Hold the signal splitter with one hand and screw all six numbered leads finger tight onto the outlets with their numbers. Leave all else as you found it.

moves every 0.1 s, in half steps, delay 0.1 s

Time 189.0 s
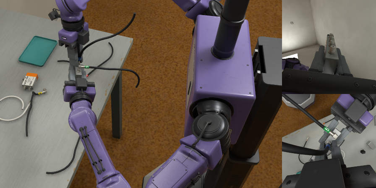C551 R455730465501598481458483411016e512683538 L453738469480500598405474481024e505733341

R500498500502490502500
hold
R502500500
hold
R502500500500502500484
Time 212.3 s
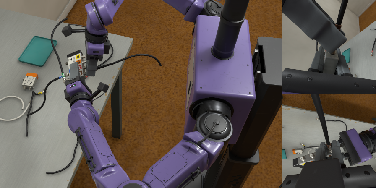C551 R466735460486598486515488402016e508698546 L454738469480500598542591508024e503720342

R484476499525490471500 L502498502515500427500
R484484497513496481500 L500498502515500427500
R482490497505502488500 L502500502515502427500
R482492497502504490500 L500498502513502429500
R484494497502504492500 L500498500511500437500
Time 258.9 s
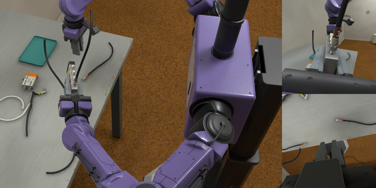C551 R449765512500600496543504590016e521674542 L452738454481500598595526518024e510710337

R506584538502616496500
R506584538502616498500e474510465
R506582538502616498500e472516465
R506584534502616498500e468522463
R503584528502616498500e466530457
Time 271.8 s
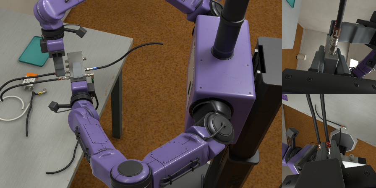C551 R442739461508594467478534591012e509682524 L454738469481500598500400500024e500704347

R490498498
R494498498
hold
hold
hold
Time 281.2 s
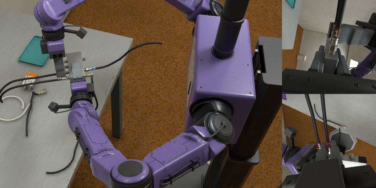C551 R442740461508594467477534591012e509682524 L454738469480500598500400500024e501704347

R502500500520500503500
R502500502540500508500
R502500502557500514500
R502500500559500513500
R502500502561500513500
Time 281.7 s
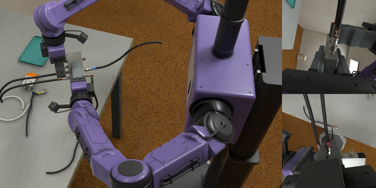C551 R442740461503599490476510597012e510679515 L454738469480500598500400500024e501704347

R500500504557500513500
R500500504540500510500
hold
hold
hold
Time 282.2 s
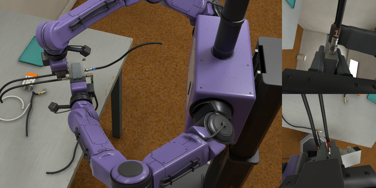C551 R442740461495598521477478595012e512678499 L454738468480500598500400500024e501704347

hold
R502500500500500500510
R502498498498500498504 L500498500500500504500
R502494498496502498500 L500498500498500510500
R504484496492504498500 L500498502495500528500
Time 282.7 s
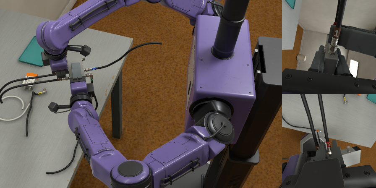C551 R442740461496598521477479595016e512678499 L453738469480500598501400500024e501704347

R504472498486508499500 L500498502490500546500
R510462498482506497500 L502498502489500561500
R514460499478504495500e504486538 L502500502487500567500
R520462501478498495500e508482546 L502500502487500569500
R522466503480494497500e510478550 L502500502487500571500
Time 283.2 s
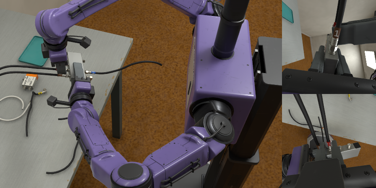C551 R444733461498600509480491597015e513676503 L453738469480500598538408508024e501705346

R526470507482488499500e518472551 L500498502487500571500
R530474507484484503500e522470553 L502500500487500571500
R534480508486480505500 L500498500485500571500
R534486508490478506500 L500498500485500569500
R532490509492472506500 L500498500487500567500
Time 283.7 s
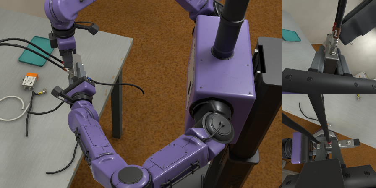C551 R449728462497600496469502595015e517670515 L453738469480500598580442516024e501708346

R528494509492462506500 L500498500489500559500
R518498509486436503500 L500498500494500542500
R506500510480412497500 L502498500497500522500
R498502508474394491500e454564552
R492502508471386489500e445576534 L500500502
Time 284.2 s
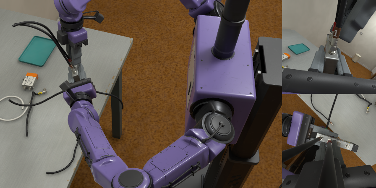C551 R454727464499599485431510572016e519670526 L454738469480499598594473519024e501710345

R490504504471384489500e442580511
R490502502469384489500e443576483
R492504498469384489500e446574454
R492504498471384489500e455568428
R494506496474390491500e462560406
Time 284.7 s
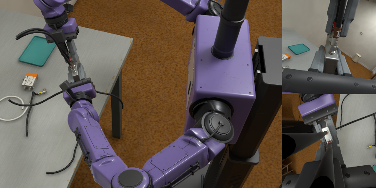C551 R452727465527593474404526490016e507686528 L453738469480499598594473519024e501710345

R496506494480402495500
R502510490494432500500
R510512490506460508500
R514512491515482511500e508482494
R512510493515492511500
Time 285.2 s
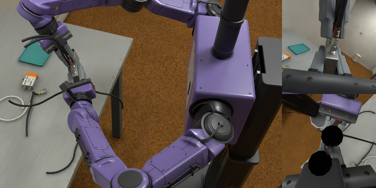C551 R452729464541590487426524437016e502695511 L453738468480499598594473519024e501710345

hold
R504504498504500504500 L500498500498500500500
hold
hold
hold
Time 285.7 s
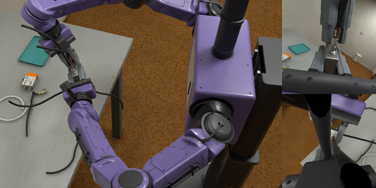C551 R453730463537592492426524437016e503692512 L453738468480500598594474519024e501710345

hold
R500500500
hold
hold
hold
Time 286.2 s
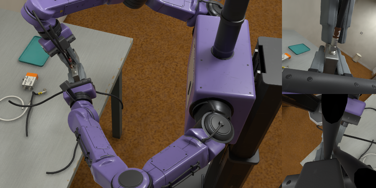C551 R453730463537592492426524437016e503692512 L453738469480500598595474519024e501710345

hold
hold
hold
hold
hold
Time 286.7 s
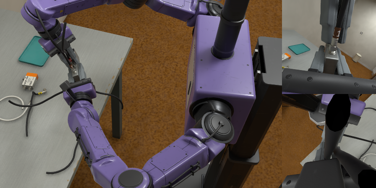C551 R453730463537592492426524437016e503692512 L453738469480500598595474519024e501710345

hold
hold
hold
hold
hold
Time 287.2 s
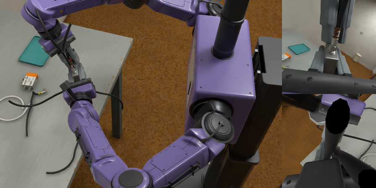C551 R453730463537592492426524437016e503692512 L453738469480500598595474519024e501710345

hold
hold
R502500500502506502484
R500500500512534503500
R498500502520566505500
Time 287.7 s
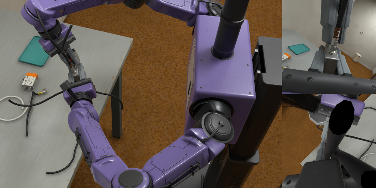C551 R453730463537593492424524439012e503692512 L454738469480500598595474519024e501710345

R500500502526590509500
R500500502529600511500e524454535
R502500502529604511500
R502500502526598509500
R502500502518568507500 L500500500
